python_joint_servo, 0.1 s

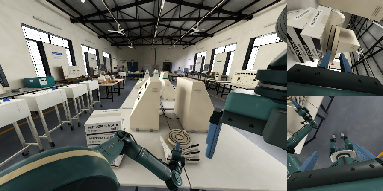R joints 130 11 -82 98 131 -98 93, 287 28 543, 0 0 -100, 0 -100 0, 110. L joints 58 39 -103 88 148 84 32, 597 285 197, 92 39 1, -1 0 100, 30. Torso joints 503. Camera 93 69 697, 65 70 -29, 73 -68 0
right.servo_j([2.260, 0.190, -1.431, 1.707, 2.287, -1.710, 1.618])
right.gripper.move(0.110)
left.servo_j([1.012, 0.683, -1.791, 1.528, 2.580, 1.461, 0.565])
left.gripper.move(0.030)
torso.move(0.503)

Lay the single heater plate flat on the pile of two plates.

left.servo_j([1.030, 0.702, -1.775, 1.563, 2.591, 1.460, 0.534])
